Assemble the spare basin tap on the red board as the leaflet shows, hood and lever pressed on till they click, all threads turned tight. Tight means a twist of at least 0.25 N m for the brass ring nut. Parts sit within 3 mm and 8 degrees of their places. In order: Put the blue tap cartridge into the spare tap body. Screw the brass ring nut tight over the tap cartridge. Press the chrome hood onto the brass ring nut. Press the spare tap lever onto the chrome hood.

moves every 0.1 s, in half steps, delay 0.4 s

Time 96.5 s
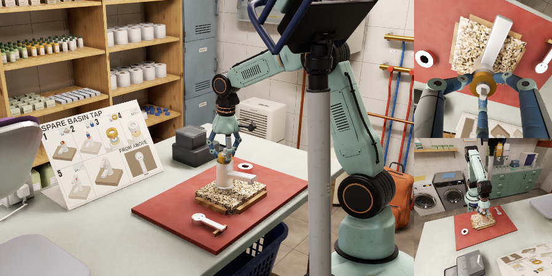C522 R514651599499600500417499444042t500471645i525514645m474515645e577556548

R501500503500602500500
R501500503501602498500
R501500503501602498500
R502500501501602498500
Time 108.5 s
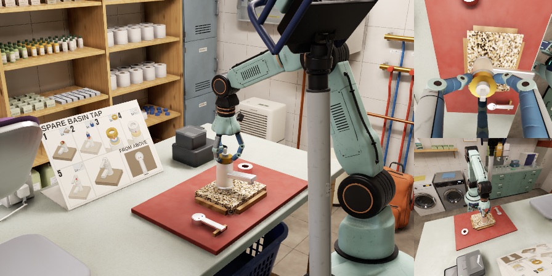C522 R514652599500600500541500409042t500471645i524515645m474514645e577556548

R500498500500596500500
R500498500501604498500
R500498500501604498500
R502498501502604501500
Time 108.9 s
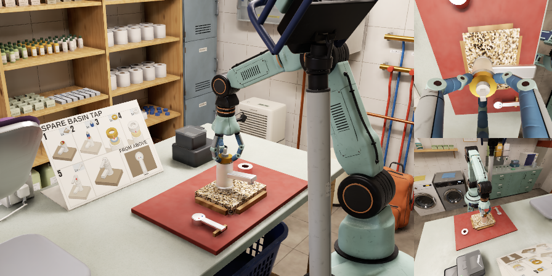C522 R514652599500600500521500402042t500471645i525515645m474514645e577557549

R502498501502604501500
R500498500500604500500
R500498500500602500500
R502498501501604498500
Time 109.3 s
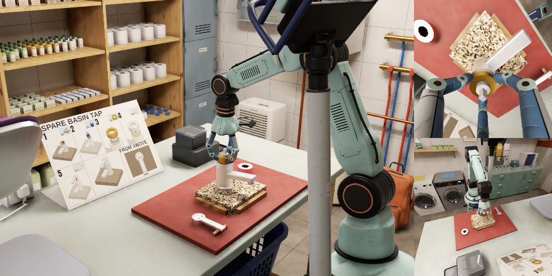C522 R514652599500600500449500414042t500471645i525514645m475514645e577557549

R502498501501604498500
R500498500500604500500
R502498501500604500500
R502498501500604500500
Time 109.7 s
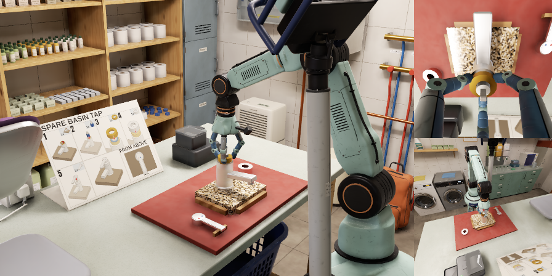C522 R514652599499600500403499475042t500471645i526514645m475514645e577556548

R500498500501604498500
R502498501501604498500
R502498501500604500500
R502498501502604501500i464477474m534479476
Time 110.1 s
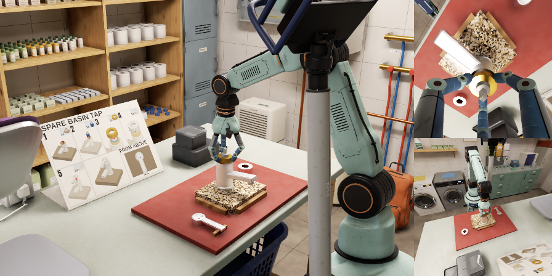C522 R514652599500600500414500550042t500471645i526514645m475514645e577557549

R500498500501604498500
R500498500501602498500
R500498500500604500500
R502498501500602500500
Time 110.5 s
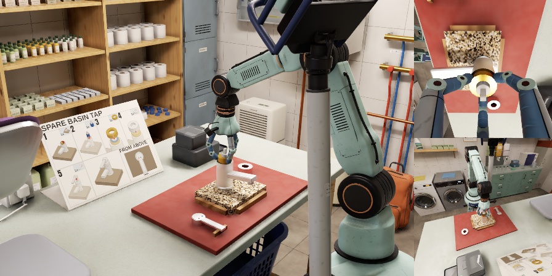C522 R514652599500600500475500597042t500471645i526514645m475514645e577557549

R502498501500604500500i462483475m532475476
R500498500503604499500i461486476m530472477
R500498500503600499500i460489477m528469477
R502500501500478500500i459492477m526466477
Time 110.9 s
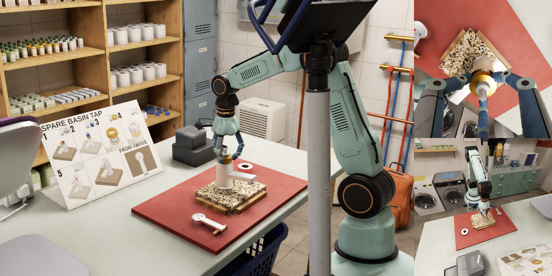C522 R514652599500600500550500587042t500470645i527510645m476517645e577557549

Ri460496478m525462476
Ri463495479m529464474
Ri467492480m534467474
hold
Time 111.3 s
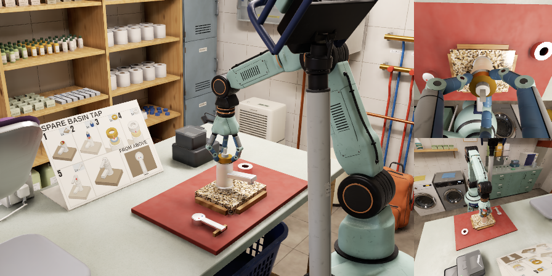C522 R514652600500600500596500528042t500471645i527503644m481523645e577557549

R506500490498502499500i467492480m534467473
R506500490498522499500i467493480m533466473
R504500489500540500500
R504500489500544500500t500530485i466494480m532464473
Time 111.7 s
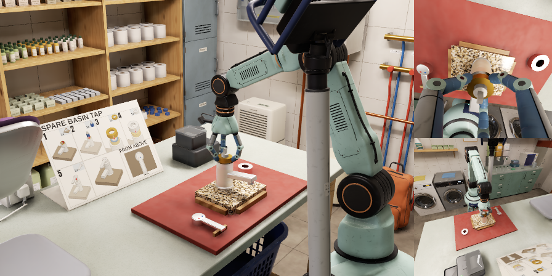C522 R513652601500600500585500552041t500470645i521508644m472518646e576557549

R503500490500538500500i465496480m529461473
R502500492500522500500t500531484i464499481
Ri464500481m527458472
Ri464501481m526457472
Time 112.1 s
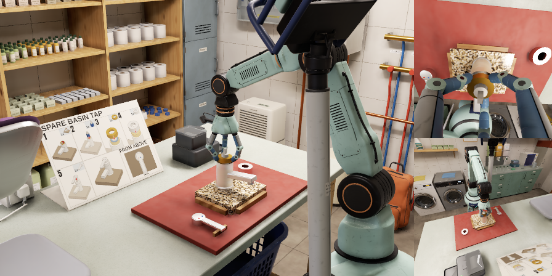C522 R514652601500600500592500538041t500470645i522507644m474520645e576557549

hold
R501500491497500501500t500523490i473498487m524466480
R501498491497492501500t500507498i492499498m508491497
R501496491500484500500t500499500i501500500m499501500
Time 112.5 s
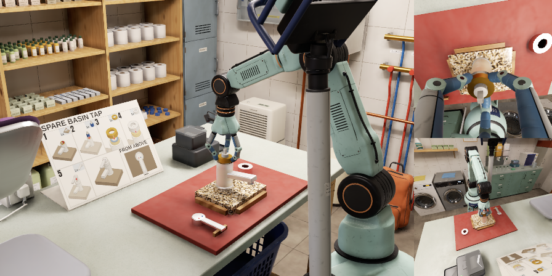C522 R514652601500600500597500523041t500470645i523506644m476521645e576557549

R501494491t500497500i502501500m497502500
R502490492500496500500t500495500i504503500m495502500
R502472497498494499500t500489501i510510501m489502501
R502452501498488499500i512512501m491499501
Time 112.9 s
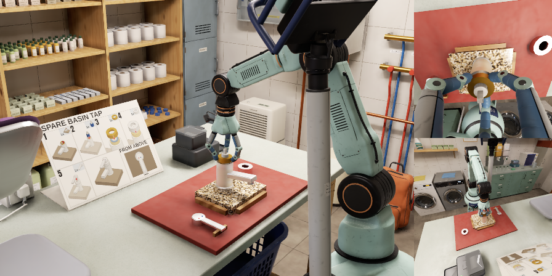C522 R514652600499600499596501528043t500469645i524507645m476522645e576557549

R506436513500478500500t500495501i508510501m494498501
R515432530500470500500i502505500
R530464555500464500500i499502500m499499500
R542500578498458499500
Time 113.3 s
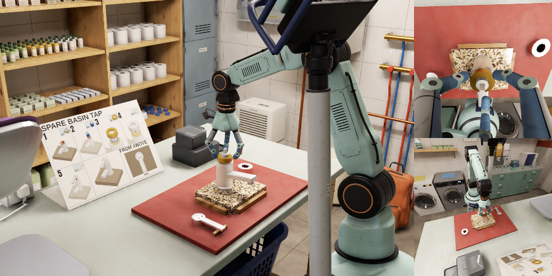C522 R514647599500600499594500534059t500461646i532513646m469524646e578556548

R543524584498454499500
R542536581500454500500
R541548576502454501500
R536558568502454501500
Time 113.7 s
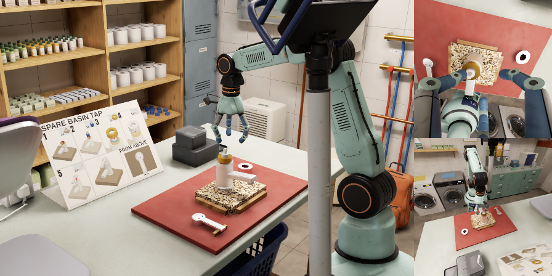C522 R519637608500600500583501555067t500458647i537520646m465521647e580555548

R534570564500456500500
R531576558500458500500
R528578554502458501500
R526574546503462499500
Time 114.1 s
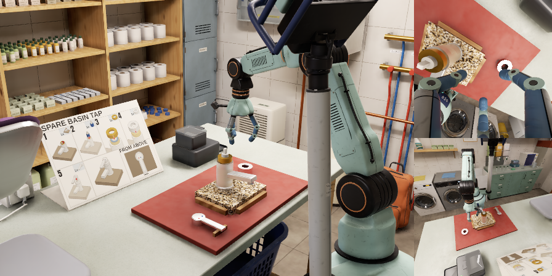C522 R528646626499600499559501581067t500458647i537521646m464521646e578560557

R518570532503474499500
R508556514502488501500
R502532504
R500514500
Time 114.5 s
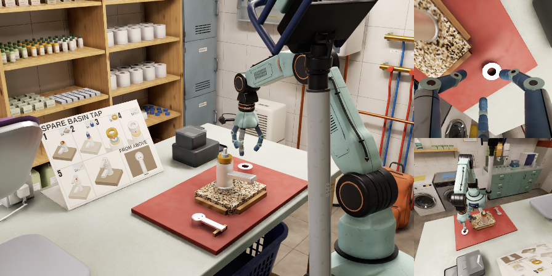C522 R535662638500600499531501595067t500458647i537521646m464521646e576567568

hold
hold
hold
R495514509t500501500i499500500m500499500
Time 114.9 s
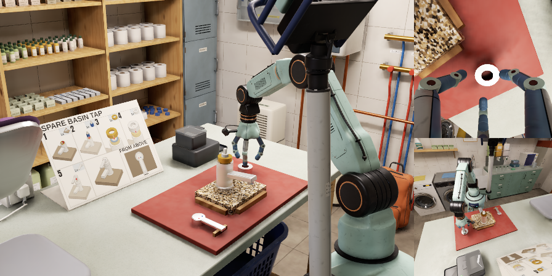C522 R536673642500600499522501598067t500458647i537521646m464521646e575572574

R492528516t500505499i494497499m506496499
R495538513t500502500i498499500m501499500
R498538503t500506499i493496499m507496499
R500528500500500500500t500499501i501501501m498501501
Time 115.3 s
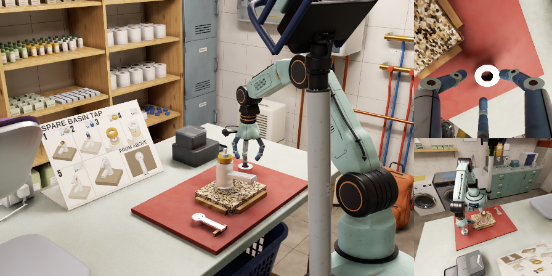C522 R536673642499600500522500597067t500458647i537521646m464521646e575572574

R500516500t500505501i496498501m504497501
R500508500t500502500i498499500m503498500
R500506500t500514496i483490495m518490494
Rt500526489i469482484m532482483
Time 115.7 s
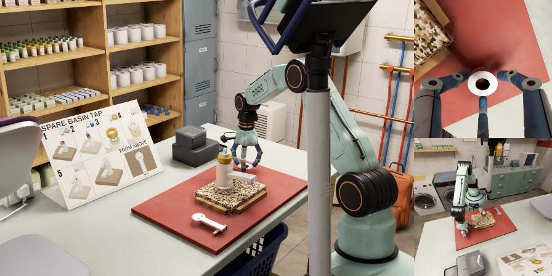C522 R535681644500600499522501597057t500463646i532518646m469518646e573576577

Rt500534484i461477475m540476474
hold
hold
R500474500i462479476
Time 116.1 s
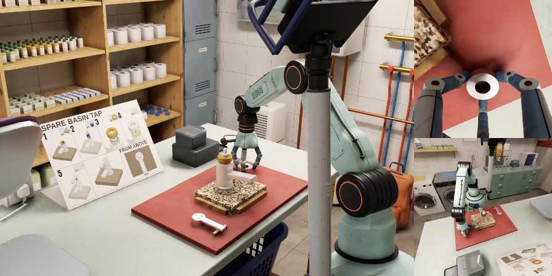C522 R535683644500600499522501597051t500466646i529516646m471517646e572577578

R498444496
R492422481501498498500
R486410466
R478408454
R474408450500500500500
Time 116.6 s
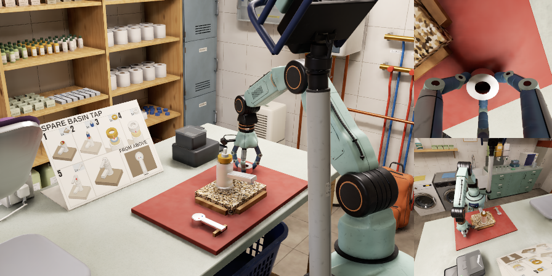C522 R535681644500600499522501597049t500467646i528516645m472517646e573576578

R473412447
R474416442
R469426435498498499500
R465434426
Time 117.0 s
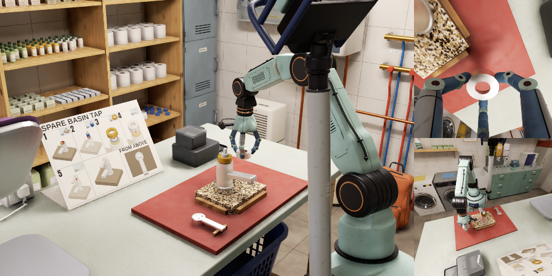C522 R532662637500600500521500598049t500467646i528516645m472517646e575568569

R460450418
R458466414500498500500
R458488414
R464506425
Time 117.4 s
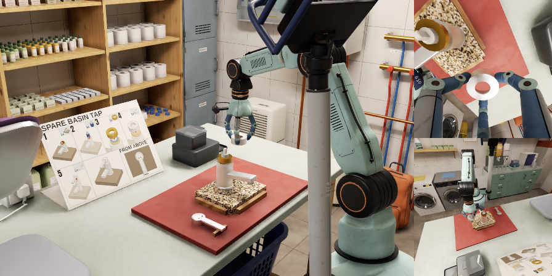C522 R526644624500600501521499598049t500467646i528516645m472517646e578560557

R478526452497500501500m538475475
R492540481
R499534497
R499520502
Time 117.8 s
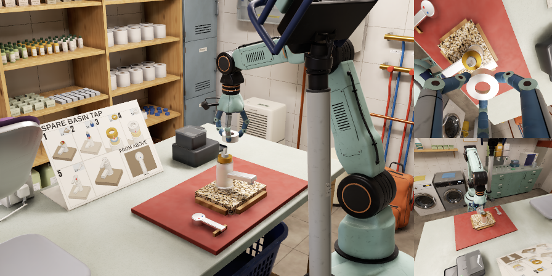C522 R517636606500600501519499598049t500467646i528516645m472517646e580555548

R500510500
R500504500
hold
hold
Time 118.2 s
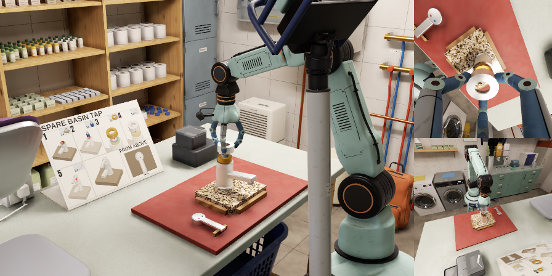C522 R514643599500600500519500598049t500467646i527516645m471516646e579555547

R498502499502500497500
R494504499502500492500
R491506499504500489500
R489508498505500487500
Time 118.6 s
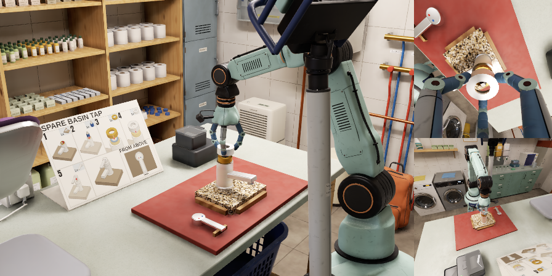C522 R514644599500600500519500598049t500467646i527516645m471516646e578555547

R492508498505500487500
R494510499503500490500
R498510499
R503506502
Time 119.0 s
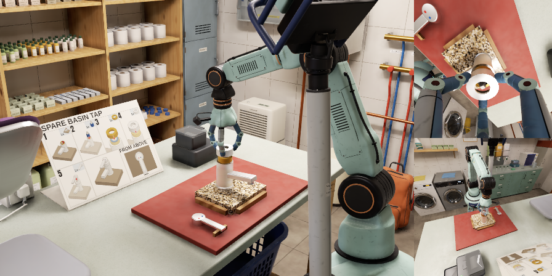C522 R513645599507600502519496598049t500467646i527516645m471516646e576556548

R508502502i464477476
R508500502
R508500502499500502500
R506504501496500507500
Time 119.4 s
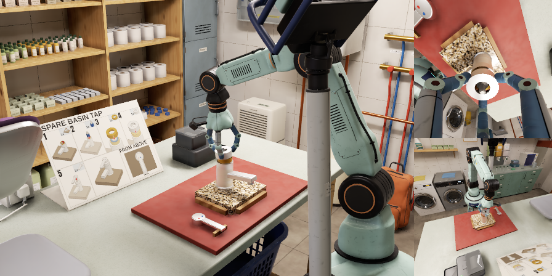C522 R512647599512599504519493598049t500467646i527516645m471516646e573558549

R506506501495500513500
R504508500495500516500
R500510500496500514500
R497510501
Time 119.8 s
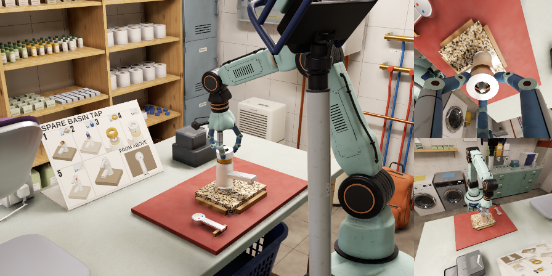C522 R513647599511599504519494598049t500467646i528516645m471516646e574558549

R498512499
R500512500
R500510500
R500510500499500502500
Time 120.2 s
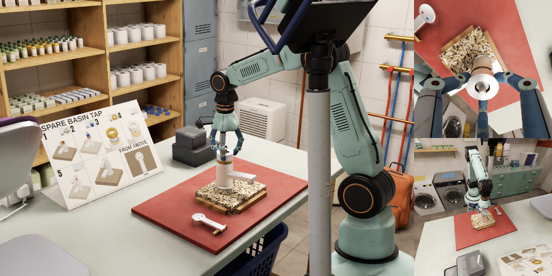C522 R514649599501600500520499598049t500467646i528516645m471516646e577556548

R500512500
R500516500
R500520500
hold
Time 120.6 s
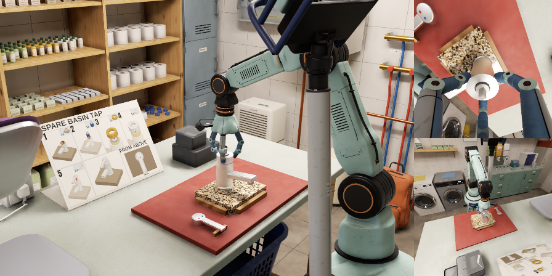C522 R513651599500600500520500598049t500467646i527516645m471516646e576557548

Ri463479476m539477475
hold
hold
R498510499
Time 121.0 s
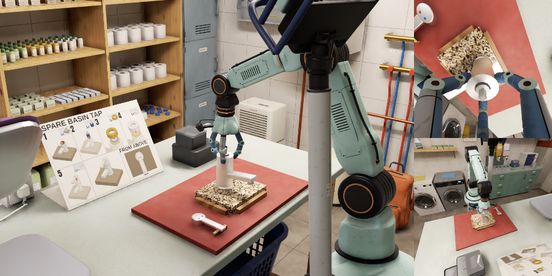C522 R514652599500600500519500598049t500467645i527516645m471516646e576557549

R498502499
R499498502
R500494500
R498494499
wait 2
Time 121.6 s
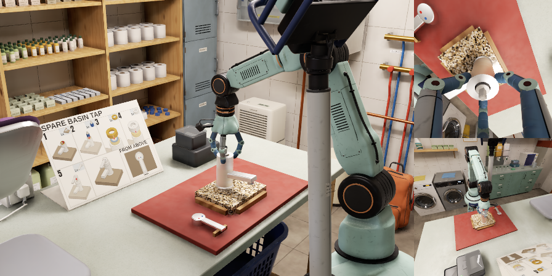C522 R514652599500600500519500598049t500467645i527516645m471517646e576557549

R500496500t500517494i479488491m522487491
R500498500t500499500i499500500m501500500
R498496499t500498500i502501500m498501500
R498488499t500496500i503502500m497502500
R500470500
R499450497t500499501i500499501m501499500
R493436484500498500500t500507500i492495499m509494498
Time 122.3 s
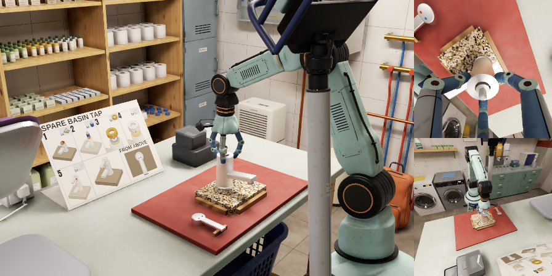C522 R514651599500600500519500598052t500466646i528517646m470518646e577557548

R485436467t500515497i482489494m519489494
R473464440t500503499i496498499m504497499
R463496417t500495501i507504502m494503502
R458522410500498500500
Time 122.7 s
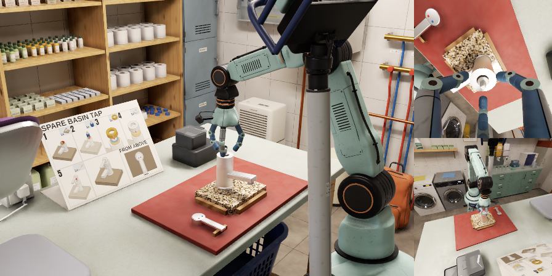C522 R513643599500600500519500598056t500463646i530518646m468519646e578555547

R458536410
R461548416
R465556426m499501500
R469566430
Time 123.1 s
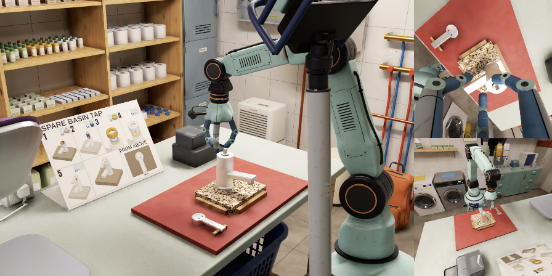C522 R508637587500600501519500598040t500469645i523513645m476514645e580553542

R471572436499498502500
R473576440
R476578443
R483570462
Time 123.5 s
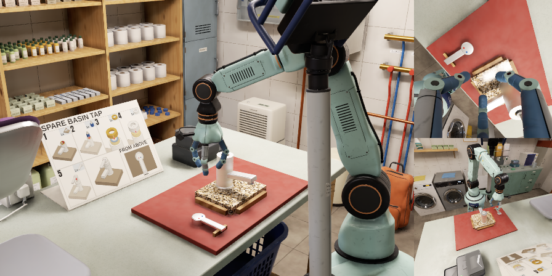C522 R498649566500600501518499598053t500465646i530518647m470517647e576554539

R491562480
R497536493
R501516498500498500500
hold
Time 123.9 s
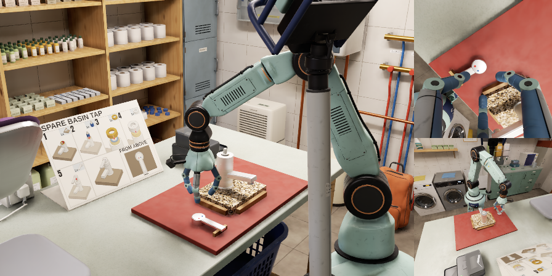C522 R493665553500600501517499599054t500465646i530518647m470518646e567557538

hold
R499500502
hold
R500500500
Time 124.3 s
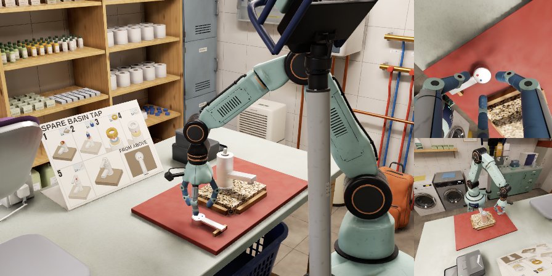C522 R492672552500600501516499599054t500465646i530518647m470518646e563560539

hold
R500504500i500499500
R501520498t500504499i494496498m506497498
R501538498t500502500i499499500m502499500
R501542498t500505499i493496498m507496498
R500534500t500499501i501501501m499501501
R500522500t500499501i502501501m498501501
